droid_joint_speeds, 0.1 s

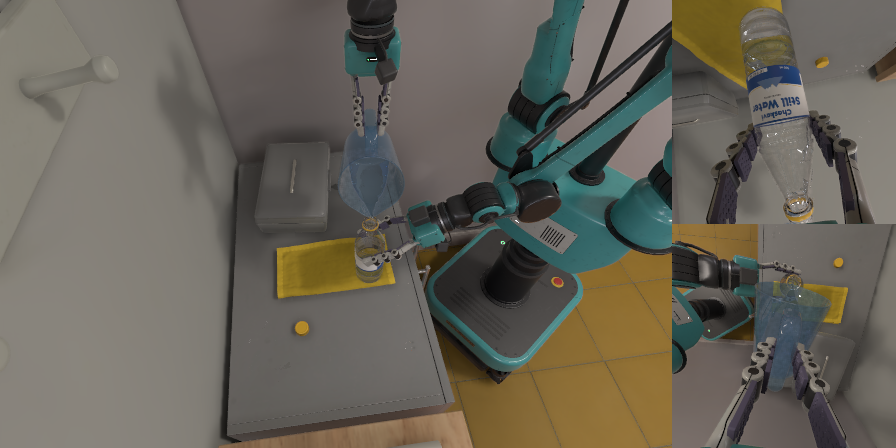R joints 12 15 74 3 89 120, 539 -272 419, 3 5 -100, 75 -66 -1, 22. L joints -32 31 147 5 27 -5, 609 -199 159, 73 -51 -45, 57 82 -1, 62. Torso joints 119. Camera 921 116 868, -34 -47 -81, -76 65 -6

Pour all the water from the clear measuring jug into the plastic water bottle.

[-0.02, 0.03, -0.03, 0.00, 0.00, 0.02, 1.00, 0.00, 0.00, 0.00, 0.01, 0.00, -0.01, 0.48, 0.000]
